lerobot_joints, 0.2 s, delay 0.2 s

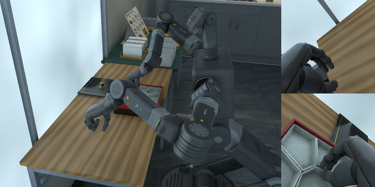R joints 130 31 -120 131 62 -72 111, 440 -94 85, -1 1 -100, 100 -8 -1, 3, tips 15 36 125, 24 53 126, 7 55 125, -10 43 56, -22 42 51. L joints 137 84 -113 120 78 -70 38, 466 373 165, 0 0 -100, -100 0 0, 23, tips 16 -28 125, 24 -66 125, 6 -66 125, -10 -41 66, -21 -39 59. Torso joints 171. Base. Camera 146 1173 797, 17 -86 -49, -98 -21 2
{"right_j1.pos": 129.6, "right_j2.pos": 30.8, "right_j3.pos": -120.4, "right_j4.pos": 131.2, "right_j5.pos": 61.8, "right_j6.pos": -71.8, "right_j7.pos": 110.9, "right_grip.pos": 4, "right_thumb_x.pos": 14.7, "right_thumb_y.pos": 35.7, "right_thumb_z.pos": 124.7, "right_index_x.pos": 23.5, "right_index_y.pos": 53.1, "right_index_z.pos": 125.5, "right_middle_x.pos": 6.5, "right_middle_y.pos": 55.2, "right_middle_z.pos": 124.6, "right_ring_x.pos": -10.1, "right_ring_y.pos": 42.8, "right_ring_z.pos": 55.9, "right_little_x.pos": -21.8, "right_little_y.pos": 41.9, "right_little_z.pos": 50.5, "left_j1.pos": 137.3, "left_j2.pos": 84.1, "left_j3.pos": -112.9, "left_j4.pos": 120.0, "left_j5.pos": 78.0, "left_j6.pos": -69.9, "left_j7.pos": 38.0, "left_grip.pos": 24, "left_thumb_x.pos": 15.6, "left_thumb_y.pos": -27.7, "left_thumb_z.pos": 124.6, "left_index_x.pos": 23.8, "left_index_y.pos": -65.8, "left_index_z.pos": 125.4, "left_middle_x.pos": 6.3, "left_middle_y.pos": -65.5, "left_middle_z.pos": 125.5, "left_ring_x.pos": -9.7, "left_ring_y.pos": -40.7, "left_ring_z.pos": 66.2, "left_little_x.pos": -20.9, "left_little_y.pos": -39.4, "left_little_z.pos": 59.2, "t1.pos": 170.7, "forward.pos": 0.0, "left.pos": 0.0, "turn_left.pos": 0.0}

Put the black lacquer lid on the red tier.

{"right_j1.pos": 132.3, "right_j2.pos": 31.7, "right_j3.pos": -119.3, "right_j4.pos": 130.7, "right_j5.pos": 65.5, "right_j6.pos": -71.5, "right_j7.pos": 108.3, "right_grip.pos": 41, "right_thumb_x.pos": 14.6, "right_thumb_y.pos": 18.3, "right_thumb_z.pos": 125.0, "right_index_x.pos": 24.1, "right_index_y.pos": 74.8, "right_index_z.pos": 125.5, "right_middle_x.pos": 6.5, "right_middle_y.pos": 74.4, "right_middle_z.pos": 125.6, "right_ring_x.pos": -9.9, "right_ring_y.pos": 40.3, "right_ring_z.pos": 61.2, "right_little_x.pos": -21.0, "right_little_y.pos": 38.1, "right_little_z.pos": 56.3, "left_j1.pos": 137.3, "left_j2.pos": 84.1, "left_j3.pos": -112.9, "left_j4.pos": 120.0, "left_j5.pos": 78.0, "left_j6.pos": -69.9, "left_j7.pos": 38.0, "left_grip.pos": 24, "left_thumb_x.pos": 15.5, "left_thumb_y.pos": -27.8, "left_thumb_z.pos": 124.6, "left_index_x.pos": 23.8, "left_index_y.pos": -65.6, "left_index_z.pos": 125.3, "left_middle_x.pos": 6.1, "left_middle_y.pos": -65.0, "left_middle_z.pos": 125.4, "left_ring_x.pos": -9.8, "left_ring_y.pos": -40.9, "left_ring_z.pos": 65.8, "left_little_x.pos": -21.4, "left_little_y.pos": -39.4, "left_little_z.pos": 58.5, "t1.pos": 170.8, "forward.pos": 0.0, "left.pos": 0.0, "turn_left.pos": 0.0}
